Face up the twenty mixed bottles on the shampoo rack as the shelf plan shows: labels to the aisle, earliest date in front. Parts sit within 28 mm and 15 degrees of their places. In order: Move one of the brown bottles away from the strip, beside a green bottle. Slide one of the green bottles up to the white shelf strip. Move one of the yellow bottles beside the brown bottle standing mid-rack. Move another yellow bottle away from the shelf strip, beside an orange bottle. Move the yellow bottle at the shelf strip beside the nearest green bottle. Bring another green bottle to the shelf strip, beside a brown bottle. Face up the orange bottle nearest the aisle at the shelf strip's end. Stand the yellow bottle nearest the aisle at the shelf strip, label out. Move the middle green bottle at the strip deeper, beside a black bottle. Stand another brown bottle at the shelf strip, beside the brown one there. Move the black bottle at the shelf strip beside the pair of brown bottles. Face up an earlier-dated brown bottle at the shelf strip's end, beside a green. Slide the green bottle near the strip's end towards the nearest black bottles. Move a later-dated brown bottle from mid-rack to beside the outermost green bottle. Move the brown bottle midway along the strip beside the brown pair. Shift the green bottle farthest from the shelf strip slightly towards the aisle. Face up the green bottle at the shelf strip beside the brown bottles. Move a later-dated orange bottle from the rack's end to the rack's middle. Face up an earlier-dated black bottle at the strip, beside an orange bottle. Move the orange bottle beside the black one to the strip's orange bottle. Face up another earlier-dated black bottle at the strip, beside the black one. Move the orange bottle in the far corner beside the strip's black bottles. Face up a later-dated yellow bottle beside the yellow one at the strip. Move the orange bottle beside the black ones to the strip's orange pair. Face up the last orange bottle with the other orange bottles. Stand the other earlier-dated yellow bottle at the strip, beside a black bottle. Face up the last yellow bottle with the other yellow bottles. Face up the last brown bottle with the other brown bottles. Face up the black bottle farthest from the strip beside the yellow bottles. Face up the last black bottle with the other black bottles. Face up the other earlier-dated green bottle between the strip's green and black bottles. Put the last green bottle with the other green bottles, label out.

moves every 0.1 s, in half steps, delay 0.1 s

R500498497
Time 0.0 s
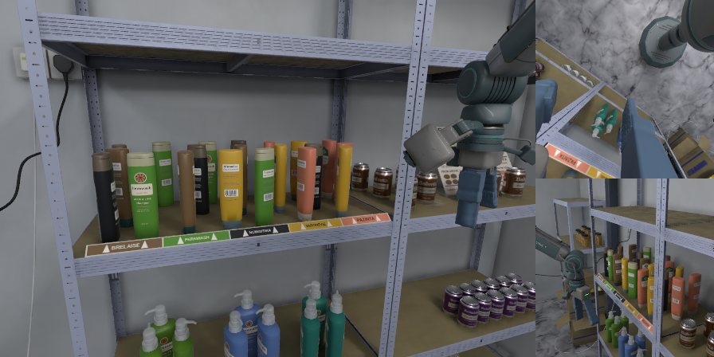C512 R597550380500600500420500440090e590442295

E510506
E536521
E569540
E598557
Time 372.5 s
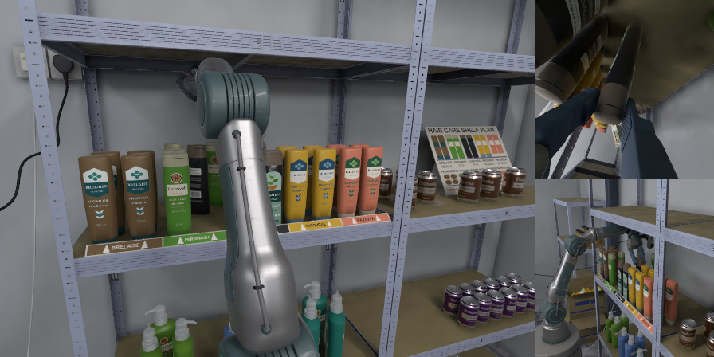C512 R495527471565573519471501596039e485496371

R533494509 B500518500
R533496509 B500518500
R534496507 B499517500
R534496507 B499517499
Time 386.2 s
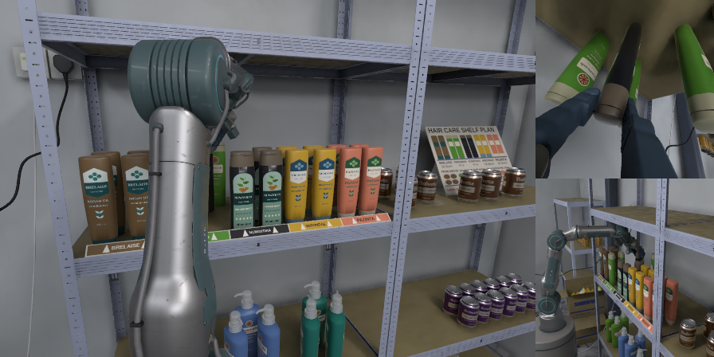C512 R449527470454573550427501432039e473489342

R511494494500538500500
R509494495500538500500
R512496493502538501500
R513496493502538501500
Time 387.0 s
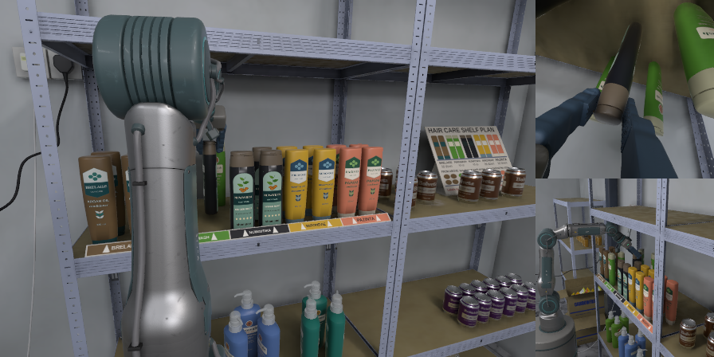C512 R454527469488573567402501482039e471487331

R517496495500540500500
R516496495502538500500
R516496494502538500500
R516496493500540500500
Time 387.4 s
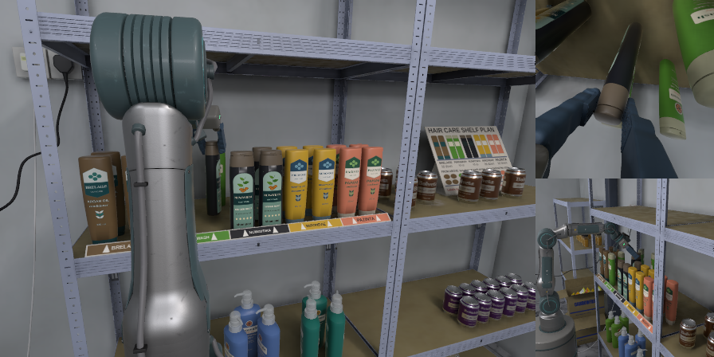C512 R457527468508573568401501510039e470487332

R517496494500540500500
R519496494500538500500
R518496491500538500500
R520496491500538500500
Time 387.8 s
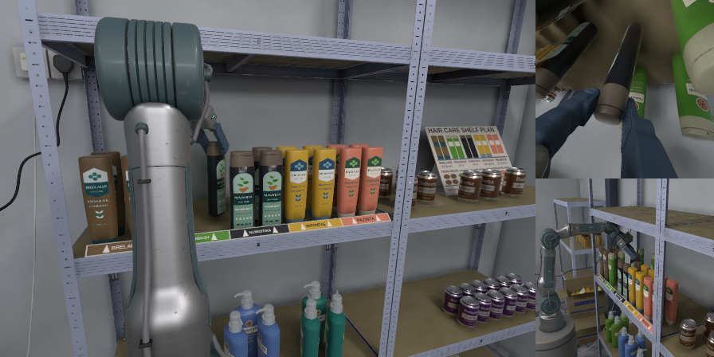C512 R461527467526573563408501538039e468488336

R518496492502538499500
R520496492502540499500
R521498492500540500500
R521498492500538500500
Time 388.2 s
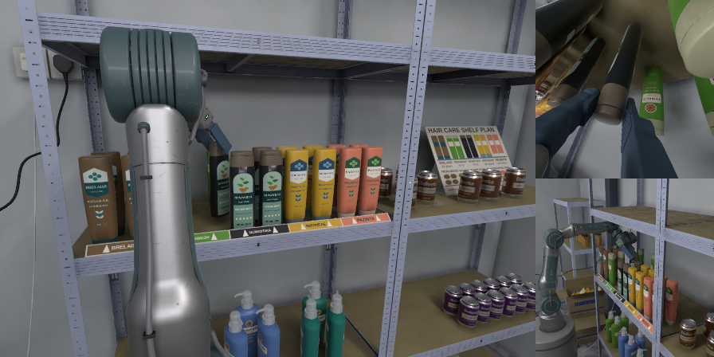C512 R465527466543573553422500563039e466489343

R522496492502538499500
R523496489501538499500
R525496487500538500500
R527496488500538500500
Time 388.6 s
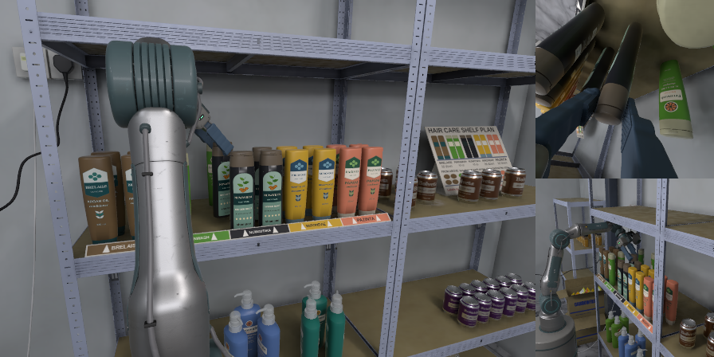C512 R470527464556573539443500582039e463491351

R532496488500536500500
R535498487501532498500
R532500484501524498500
R525504486498516499500
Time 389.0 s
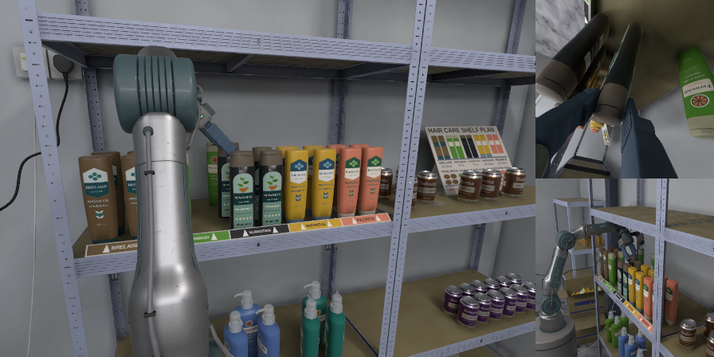C512 R477527462564573524465500594039e462493357

R516506491498508499500
R506510496
R501510498
R499508497
